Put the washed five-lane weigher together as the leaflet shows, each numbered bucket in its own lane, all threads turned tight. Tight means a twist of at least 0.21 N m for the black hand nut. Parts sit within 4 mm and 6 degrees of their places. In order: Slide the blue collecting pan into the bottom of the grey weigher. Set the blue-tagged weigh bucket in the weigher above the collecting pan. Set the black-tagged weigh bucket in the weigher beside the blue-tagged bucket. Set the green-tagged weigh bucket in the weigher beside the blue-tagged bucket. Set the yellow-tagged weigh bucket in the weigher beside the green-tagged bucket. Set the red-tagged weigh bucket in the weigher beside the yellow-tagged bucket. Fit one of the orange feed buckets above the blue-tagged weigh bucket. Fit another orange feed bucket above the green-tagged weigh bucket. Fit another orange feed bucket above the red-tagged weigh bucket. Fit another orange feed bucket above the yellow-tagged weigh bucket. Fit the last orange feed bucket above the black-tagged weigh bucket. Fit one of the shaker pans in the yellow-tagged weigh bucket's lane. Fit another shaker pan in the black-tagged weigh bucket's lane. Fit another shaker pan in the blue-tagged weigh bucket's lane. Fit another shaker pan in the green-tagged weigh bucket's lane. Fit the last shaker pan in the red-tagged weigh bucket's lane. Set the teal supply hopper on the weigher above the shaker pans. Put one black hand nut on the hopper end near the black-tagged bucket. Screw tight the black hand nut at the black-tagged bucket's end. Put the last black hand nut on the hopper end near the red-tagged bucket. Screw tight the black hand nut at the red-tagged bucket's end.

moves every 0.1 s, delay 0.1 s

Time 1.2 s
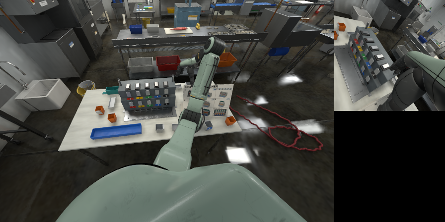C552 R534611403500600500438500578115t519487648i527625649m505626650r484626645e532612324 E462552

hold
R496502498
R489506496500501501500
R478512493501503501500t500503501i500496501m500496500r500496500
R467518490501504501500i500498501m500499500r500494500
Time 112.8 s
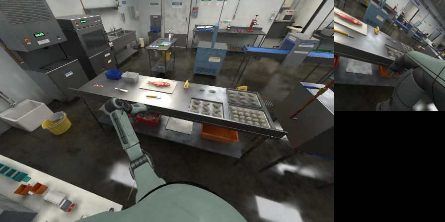C545 R458652389508599507572490569078t519508649i531604650m508605650r487549580e475643297 E521545

R499500500 B545503562
B547503565
B548503566
B549504567
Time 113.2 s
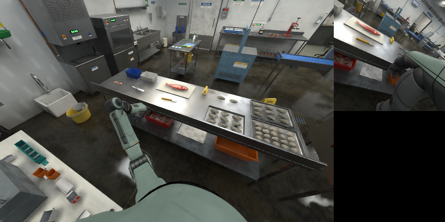C545 R458652389508599507572490569078t519508649i531604650m508605650r487549580e475643297 E521545

R499500500 B551504569
B553504568
B553504569
B553504570
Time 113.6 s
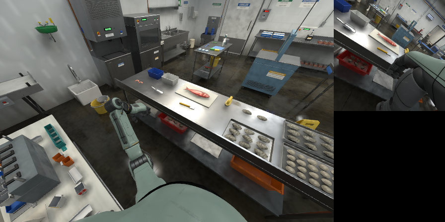C545 R458652389508599507572490569078t519508649i531604650m508605650r487549580e475643296 E521545

B553504569
B554504569
B553504568
B552504567
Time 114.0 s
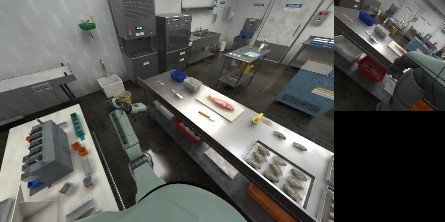C545 R458652389508599507572490569078t519508649i531604650m508605650r487549580e475643296 E521545

B551504566
B550504564
B549504562
B547504559
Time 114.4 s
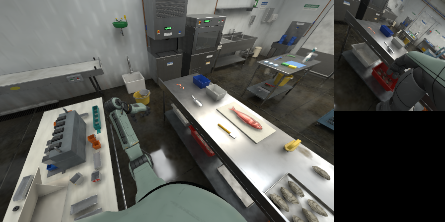C545 R458652389508599507572490569078t519508649i531604650m508605650r487549580e475643296 E521545

B545503557
B543503554
B541503553
B539503549
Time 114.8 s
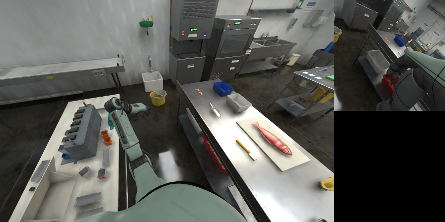C545 R458652389508599507572490569078t519508649i531604650m508605650r487549580e475643297 E521545

B536503544
B532502540
R501500499 B529502535
R501499499 B526502532
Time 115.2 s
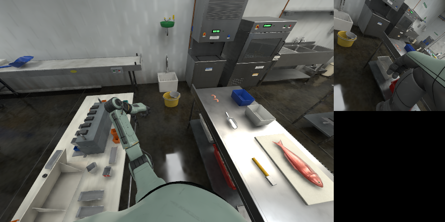C545 R458653388508599507572490569078t519508649i531604650m508605650r487549580e474643297 E521545

B523502527
B520501521
B516501516
R502500500 B512501513
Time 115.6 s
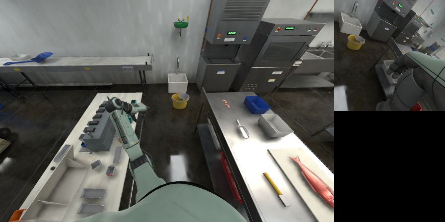C545 R458652389508599507572490569078t519508649i531604650m508605650r487549580e474643297 E521545

B509501511
R500499498 B505501507
hold
B503501503
